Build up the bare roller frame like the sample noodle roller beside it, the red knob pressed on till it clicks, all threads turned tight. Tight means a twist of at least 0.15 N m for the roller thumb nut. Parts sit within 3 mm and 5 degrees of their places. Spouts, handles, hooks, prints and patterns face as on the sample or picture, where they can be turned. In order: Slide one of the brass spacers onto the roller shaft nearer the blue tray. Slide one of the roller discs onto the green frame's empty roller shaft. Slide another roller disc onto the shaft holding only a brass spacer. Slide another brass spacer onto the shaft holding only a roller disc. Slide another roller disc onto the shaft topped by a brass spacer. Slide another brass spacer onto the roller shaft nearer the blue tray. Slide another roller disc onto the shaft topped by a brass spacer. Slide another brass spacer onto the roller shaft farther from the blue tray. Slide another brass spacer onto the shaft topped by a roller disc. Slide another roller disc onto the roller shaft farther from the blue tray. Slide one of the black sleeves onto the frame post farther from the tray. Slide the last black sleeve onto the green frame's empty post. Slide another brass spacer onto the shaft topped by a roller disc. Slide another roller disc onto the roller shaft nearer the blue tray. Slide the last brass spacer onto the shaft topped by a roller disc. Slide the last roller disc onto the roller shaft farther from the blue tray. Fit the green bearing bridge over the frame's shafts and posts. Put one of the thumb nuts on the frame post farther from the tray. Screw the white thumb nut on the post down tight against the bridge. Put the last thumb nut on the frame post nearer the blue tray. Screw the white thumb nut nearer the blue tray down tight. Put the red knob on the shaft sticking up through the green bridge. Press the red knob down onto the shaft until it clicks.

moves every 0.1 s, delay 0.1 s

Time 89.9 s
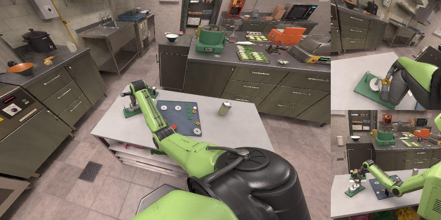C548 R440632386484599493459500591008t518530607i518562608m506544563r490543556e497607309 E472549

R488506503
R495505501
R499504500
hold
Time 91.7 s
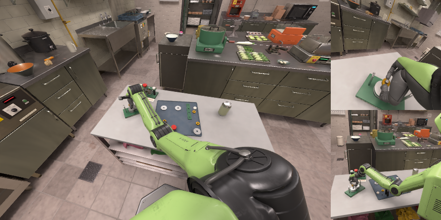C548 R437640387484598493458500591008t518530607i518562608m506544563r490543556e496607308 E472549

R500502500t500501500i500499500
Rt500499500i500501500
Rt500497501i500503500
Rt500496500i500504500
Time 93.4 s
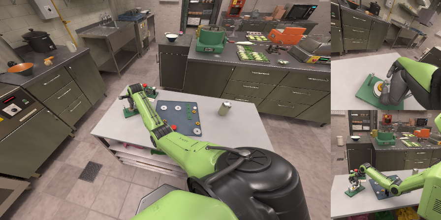C548 R439636386484598493459500591016t517525606i517569607m506543574r490540566e497607309 E472549

R541488499501503495500
R554497499502505494500
R560502498502507494500
R562504498502508493500
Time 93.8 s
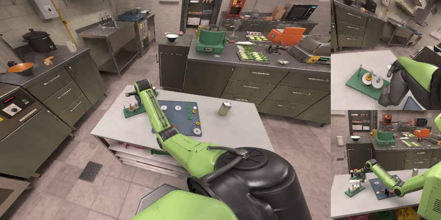C548 R458632386491600497465500594019t517523606i517571608m506543574r490540566e508614307 E472549

R562506498502509493500
R563507499502511493500
R563508499501511493500
R562509499501512492500
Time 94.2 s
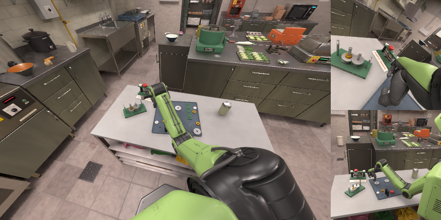C548 R486634385501600501479499598019t517523606i517571608m506543574r490540566e526620305 E472549

R562510499500513492500
R563511498500514493500
R562513498500514493500
R562514499500515493500
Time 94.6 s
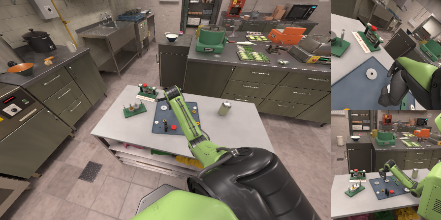C548 R513639385511599500499500600019t517523606i517571608m506543574r490540566e546621303 E472549

R561514499499515493500
R557514499499514493500
R549513499499512494500
R539512499499510495500
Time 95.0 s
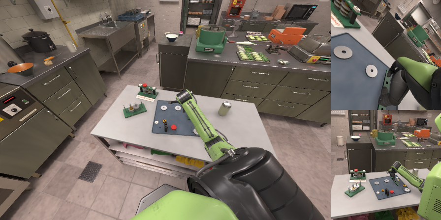C548 R538645384521598496520500598019t517523606i517571608m506543574r490540566e561618301 E472549

R528511499499507497500
R517510499500503498500
R508507499500501499500
R504504499
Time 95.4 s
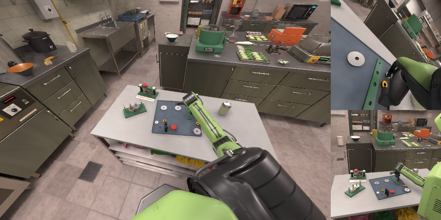C548 R549650384524597493529500596019t517523606i517571608m506543574r490540566e566617299 E472549

R501502500
hold
hold
R501504501500499500500
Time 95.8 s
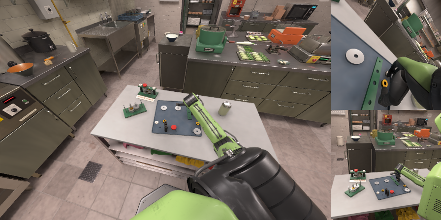C548 R550651384524597493529500596019t517523606i517571608m506543574r490540566e566617299 E472549

R502509501500498500500
R502511498500498500500
R502509495
R502506492500500500500
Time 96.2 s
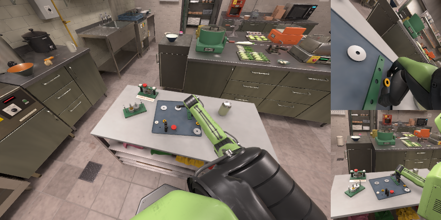C548 R550655383525597493527500596019t517523606i517571608m506543574r490540566e567618297 E472549

R502502490500501500500
R503502488499502500500
R503502489499503500500i500498500
R502499492499503500500i500498501
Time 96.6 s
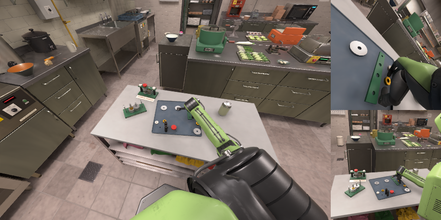C548 R551655379525597493529500596019t517523606i517572607m506543574r490540566e569618295 E472549

R501496495500503500500
R501492498500504500500
R502491501500505500500
R504492503500505500500i500501499
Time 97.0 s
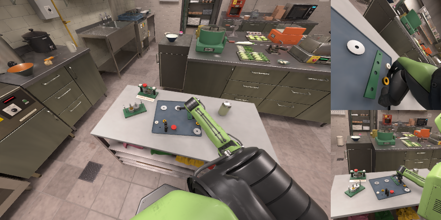C548 R552653378524597491535500594019t517523606i517570608m506543574r490540566e570617295 E472549

R506494503500505500500
R505496502500504500500i500501500
R503498501500502500500
hold
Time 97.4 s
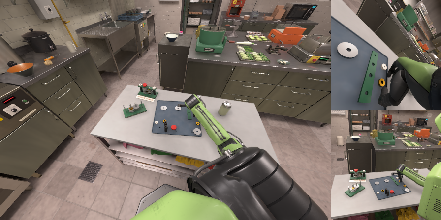C548 R554651379524597490540500592019t517523606i517571608m506543574r490540566e570616297 E472549

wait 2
R501504501500501501500
R501509502501502502500
R500511502501500502500
R500511501500498501500t500504500i500496500
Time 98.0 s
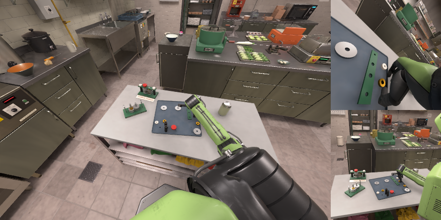C548 R554653379522597490541500591019t517523606i517571608m506543574r490540566e570617296 E472549

R500508500500498500500t500505500i500495500
R500505499500498500500i500495500
R500503500i501495500
Ri501495500
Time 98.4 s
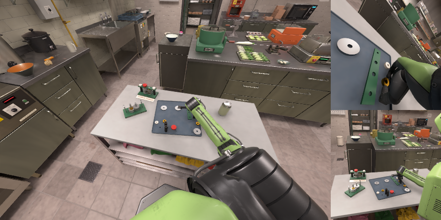C548 R554657379522597491539500592012t517528606i517566608m506543574r490540566e570617296 E472549

Rt500501500i500495500
Rt500503500i500495500
Rt500500499i500498499
Rt501504498i501495497m500500498r500500498
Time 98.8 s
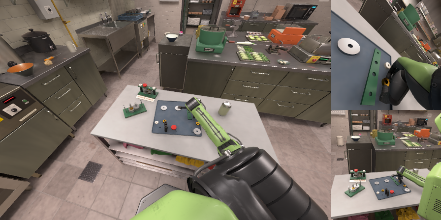C548 R554656380522597491538500592009t517529606i518563608m506543574r490540566e570617296 E472549

R499500499t501507497i502492496m500500497r500500497
R497494500t501508497m500500497
R493487501t501506498i501494498m500500497r500500497
R483482502500494500500t500503499i500496499m500500497r500500497
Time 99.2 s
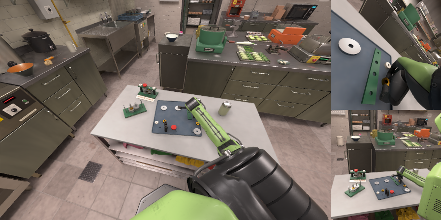C548 R553655379522597491539500592008t517530606i519562607m506543571r490540563e569617296 E472549

R470481502500487500500m500500497
R457482504500480500500m500500497r500500497
R448482505500475500500m500500497
R440483506500473500500
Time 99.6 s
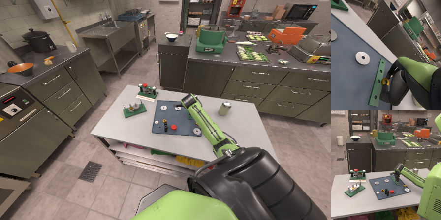C548 R539647381523597496516500599008t517530607i518563608m506544567r490541559e560620298 E472549

R436483507500473500500i501495498m500500497r500501498
R434484507500473500500
R433485506500474500500
R432486506500475500500m500501499r500501499
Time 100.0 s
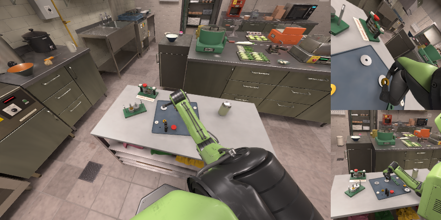C548 R511640384523597506476500597008t517530607i518563608m506544564r490541557e539623302 E472549

R432487506500477500500t500503498
R433488506500478501500t500504497i501494497r500501499
R433489506500479501500t500505497i501493497
R433490506500480500500t500506496i501492496
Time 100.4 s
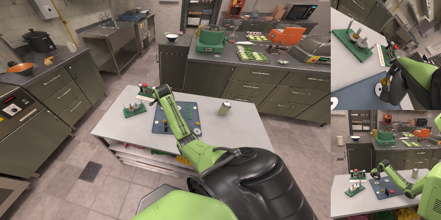C548 R482634388520597513444500583008t517530607i518563608m506544563r490543556e517618306 E472549

R433491506500481500500t501507496i502491496m500501499
R440494505500484501500t501508495i502490495
R449498503501488501500
R463506502501492501500
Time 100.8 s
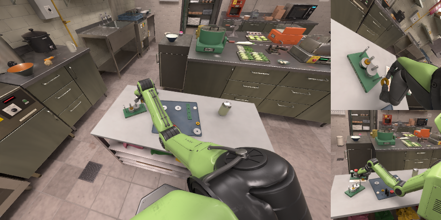C548 R455631390516597518424501565009t518530607i518563608m506545563r490543556e500608310 E472549

R477512501500495500500t500508496
R489513500
R496509500
hold
